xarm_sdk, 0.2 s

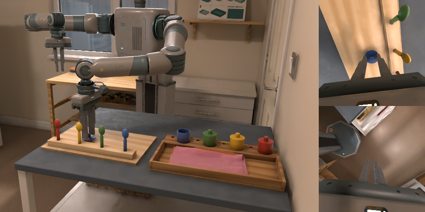R 416 -265 188, 1 0 -100, 87 -49 0, 16. L 697 238 36, 0 0 -100, 98 22 0, 36. Base. Camera 1456 1062 505, -80 -52 -30, -55 83 3
right.set_servo_cartesian([416.0, -265.0, 188.4, 179.8, -0.3, 60.9])
right.set_gripper_position(109)
left.set_servo_cartesian([697.2, 237.6, 36.1, -179.9, 0.2, 102.6])
left.set_gripper_position(236)
base.move(0.0, 0.0, 0.0)

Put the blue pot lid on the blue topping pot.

right.set_servo_cartesian([416.0, -264.9, 188.4, 179.8, -0.3, 60.9])
left.set_gripper_position(203)
